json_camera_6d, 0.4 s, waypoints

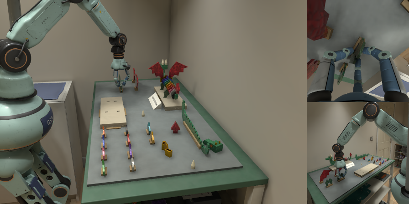R -195 -110 1426, -1 92 39, -98 7 -18, 26, tips 0 -21 147, 18 10 147, -18 10 147. Base. Camera 514, 1 -92 -39
{"arm": {"position": [-0.195, -0.110, 1.426], "rotation": [0.191, 0.380, -0.905, -0.982, 0.069, -0.178], "gripper": 0.026, "thumb": [0.000, -0.021, 0.147], "index": [0.018, 0.010, 0.147], "middle": [-0.018, 0.010, 0.147]}, "base": [0.000, 0.000, 0.000]}

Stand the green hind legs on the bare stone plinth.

{"arm": {"position": [-0.195, -0.110, 1.426], "rotation": [0.190, 0.381, -0.905, -0.982, 0.070, -0.177], "gripper": 0.016, "thumb": [0.000, -0.015, 0.147], "index": [0.014, 0.008, 0.147], "middle": [-0.014, 0.008, 0.147]}, "base": [0.000, 0.000, 0.000]}
